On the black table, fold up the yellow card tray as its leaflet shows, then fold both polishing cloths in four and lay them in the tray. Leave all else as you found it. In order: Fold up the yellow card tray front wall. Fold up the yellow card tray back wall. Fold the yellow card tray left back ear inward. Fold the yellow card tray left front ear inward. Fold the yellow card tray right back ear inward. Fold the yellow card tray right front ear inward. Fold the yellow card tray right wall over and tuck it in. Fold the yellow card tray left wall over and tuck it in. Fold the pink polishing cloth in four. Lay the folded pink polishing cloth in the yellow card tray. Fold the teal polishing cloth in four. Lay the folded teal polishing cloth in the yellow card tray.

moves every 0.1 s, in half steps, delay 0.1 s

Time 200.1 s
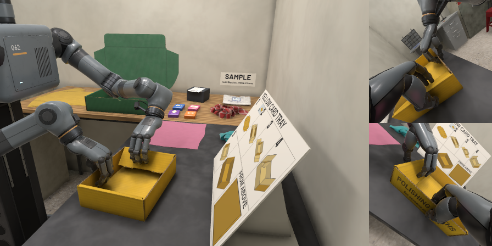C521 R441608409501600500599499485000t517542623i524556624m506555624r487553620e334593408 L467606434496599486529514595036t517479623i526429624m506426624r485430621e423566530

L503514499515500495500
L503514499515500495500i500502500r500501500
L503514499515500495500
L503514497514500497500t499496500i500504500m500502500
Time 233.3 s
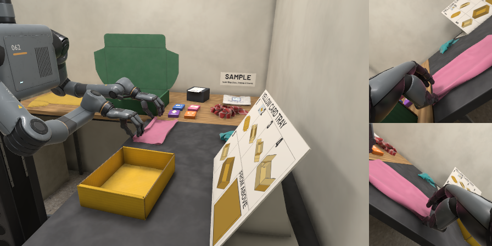C521 R452608492539592492590460482032t517522624i526570625m506572625r485570621e393577411 L466609550540591492410541518032t517477623i526430625m506427625r485430621e338578576

Lt500501500i500498500
hold
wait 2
R498498499 L498498499
R496498500 L496498500
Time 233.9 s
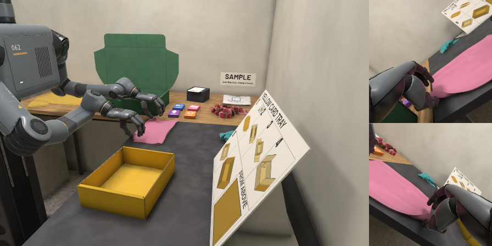C521 R452608492539592492590460482037t517520624i526574624m506573625r485573621e393577411 L466609550540591492410540518037t517480623i526427625m506426625r485426621e338578576

R491496501 L491496501
R489492502 L489494502
R484486503 L484488503
R484480503500498500500 L485474501499502502500
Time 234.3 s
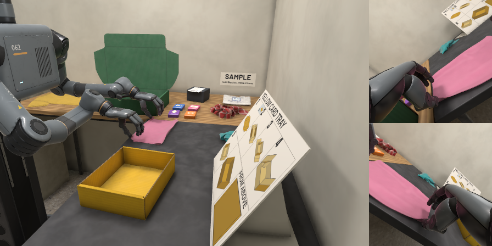C521 R450606492540592492590460482037t517520624i526574624m506573625r485573621e393578411 L464608551540591492410540518037t517480623i526427625m506426625r485426621e336577577

R492472499500490506500 L493452489502510507500
R500466494500482511500 L503438480503518514500
R504466491501478513500 L508446473505522515500
R504470491501476513500e511478459 L510460467505522515500
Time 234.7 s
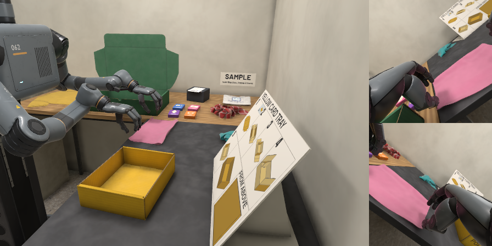C521 R448600492536593496593464491037t517520624i526574624m506573625r485573621e394576406 L463598548533594490410534527037t517480623i526427625m506427625r485426621e342568589

R503476493500474511500 L511472466507524511500
R502484494500474511500 L513480466505526508500e558452543
R502490494498474510500 L515484465504528508500e561452538
R504492495498472510500 L519486462504528508500
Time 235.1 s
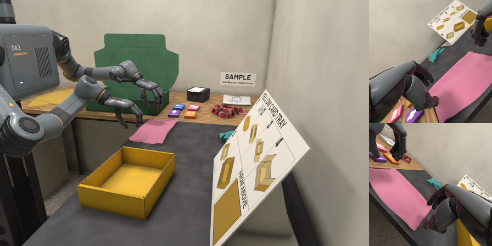C521 R448596490528596502596472509037t517520624i526574624m506573625r485573621e395571398 L465592541524597489414526544037t517480623i526427625m506427625r485426621e355559598

R506494496499472508500 L521488461506528507500
R506494496499474508500 L521490461506528507500
R508494495496474509500 L520492458505528508500
R508494495496472509500 L520492458505528508500
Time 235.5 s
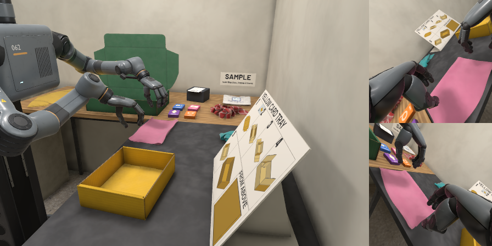C521 R449594490521598505593479529037t517520624i526574624m506573625r485573621e396566392 L469590532516598489424519562037t517480623i526427625m506427625r485426621e370552601

R508496496499472508500 L520492458505528508500
R508498496499472508500 L518494458504528506500
R508496496497472507500e512466479 L514496458504528506500
R508496496497472507500 L511498459504528506500
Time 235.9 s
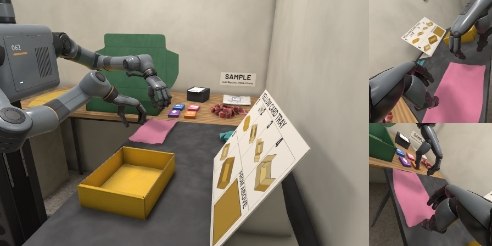C521 R450594489514599506586485548037t517520624i526574624m506573625r485573621e398560387 L473589523508599491438512578037t517480623i526427625m506427625r485426621e384550599

R507498498497474507500 L508498460503528503500
R506500500497474507500 L508500460504528501500
R504500500498472506500 L508502460504528501500
R504500500497472503500 L508504460502528501500
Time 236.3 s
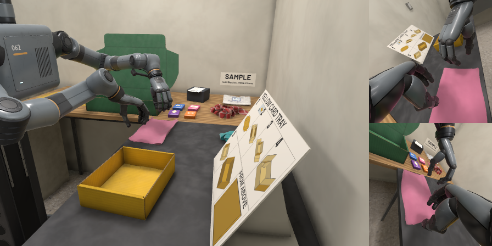C521 R451594489507600506575491565037t517520624i526574624m506573625r485573621e400554384 L475589515504600493456508589037t517480623i526427625m506427625r485426621e395551594

R504500500497474501500 L506504462503528499500
R504500500497474501500 L506506462503526499500
R503502499497474503500 L505506463504526501500
R502500501497476503500 L507508464504526501500
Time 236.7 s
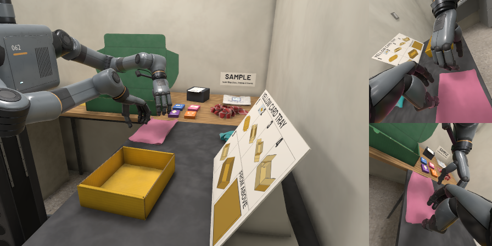C521 R452594489505600504560493579037t517520624i526574624m506573625r485573621e402548383 L476590506503600494475506597037t517480623i526427625m506427625r485426621e403553587

R504502501499476502500 L507510464502524501500
R504502501499476502500 L504510465502522501500
R504502501497478503500 L504510467503522499500
R502502501497480503500e515474506 L503510469503522499500
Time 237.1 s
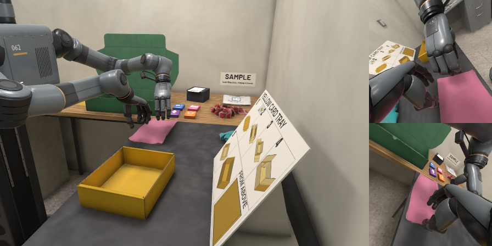C521 R453595489503600503545496589037t517520624i526574624m506573625r485573621e405543384 L477593499501600496493504600037t517480623i526427625m506427625r485426621e411555580

R501502503497480501500 L503512469504522501500
R504502501497480501500 L502512471504520501500
R502504501497480501500 L502510471502518501500
R502504501497482501500 L504510474502518501500
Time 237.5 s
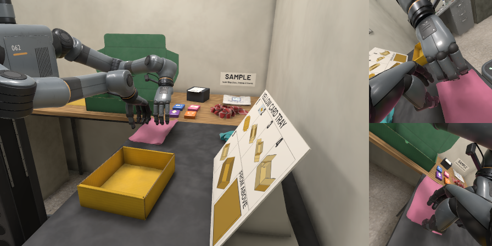C521 R453595489501600501531498595037t517520624i526574624m506573625r485573621e408539385 L478595493500600499508501600037t517480623i526427625m506427625r485426621e416556573

R501504503497484501500 L503512475502518501500
R501502503499486502500 L501510479501514498500
R500500500499492502500 L500506489
L500500496500502500500
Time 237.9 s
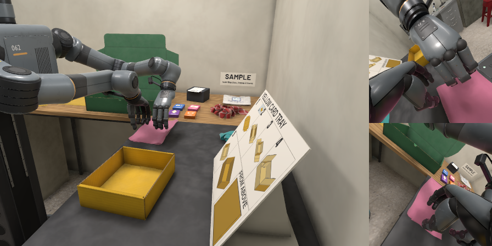C521 R454596490500600500520500598037t517520624i526574624m506573625r485573621e409538387 L478598488500600500520500598037t517480623i526427625m506427625r485426621e420556569

L500498500
R500500500
hold
Lt500501500i500499500m500499500r500499500
R500510500507500498500t500499500i500501500m500502500r500502500 L499508497507500498500
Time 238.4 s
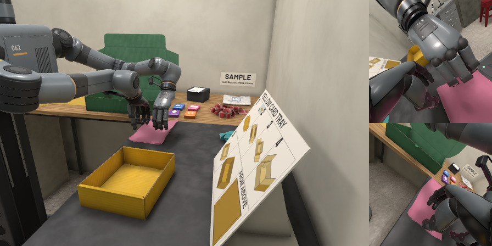C521 R453596490500600500520500598037t517520624i526574624m506573625r485573621e409538387 L478597488500600500520500598037t517480623i526427625m506426625r485426621e420556568

R498522499517498496500 L496520494514500497500i500499500
R499530497514496497500r500501500 L495530492511500498500
R499534497507498498500 L495534490
R499536502 L495538492
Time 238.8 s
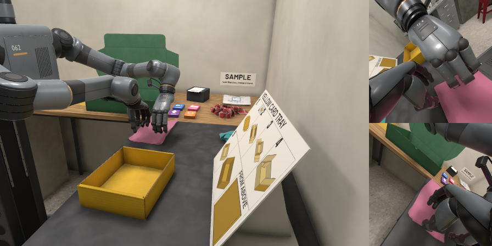C521 R453600490502600508518492598039t517519624i526574624m506575625r485575621e407542385 L478601487501600506520494598039t517481623i526426625m506426625r485426621e421556567

R499538504 L495538496
R499534504 L496534494
R499530502 L496530492
R500522500 L498522495
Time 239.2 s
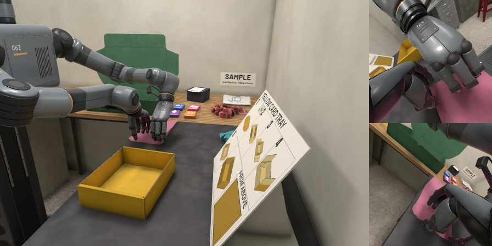C521 R453608490502600509518491598039t517519624i526574624m506575625r485575621e406547387 L477610485501600507520493598039t517481623i526426625m506426625r485426621e419560565

R500516500 L497516497
R500510500e501498503 L498510499
R498508499 L498508499
hold
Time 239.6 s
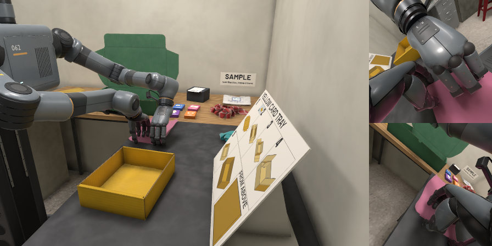C521 R453611491502600509518491598039t517519624i526574624m506575625r485575621e406547387 L476613485501600507520493598039t517481623i526426625m506426625r485426621e419560564

hold
R500506500t501499500 Lm500499500
Li500499500
Rt501501500m500498500r500498500 Lt500499500i500501500m500501500r500502500
Rt501505500i500496500m500494500r500495500 L500504500t500496500i500505500m500505500r500506500
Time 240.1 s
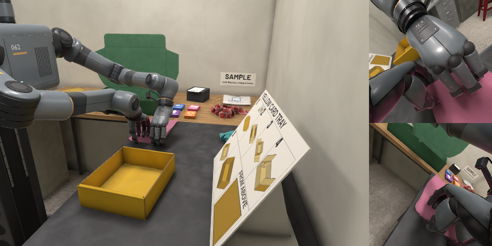C521 R453611491502600508518491598039t516519623i526574624m506575625r485575621e406547387 L476613484501600506520494598039t517481623i526426625m506426625r485426621e419560564

R500508500r500495500 L500506500
Rt500505500i500496500m500494500r500495500 Lt500496500i500505500m500505500r501506500
R499508502t500505500i500496500m500494500r500494500 L501508503t500497500i500505500m500505500r501506500
Ri500496500m500494500r500494500 Lt500497500i500505500m500505500r501506500
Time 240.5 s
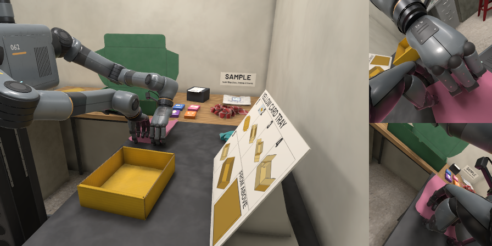C521 R453611490502600508518492598031t516521624i526570624m506567625r486568621e406547387 L476613484501600506520494598029t517476623i526430625m506432625r486434621e419561564

Rt501506500i500496500m500494500r501494500 Lt500497500i499506500m500505500r501506500
Ri500496500m500494500r501494500 Lt500497501i499506500m500505500r501506500
Rt501507499i500496500m500494499r501494500 Lt500496500i499507499m500505500r501506500
Rt501508499i500496500m500494499r501494500 Lt500496500i499508499m500505500r501506500
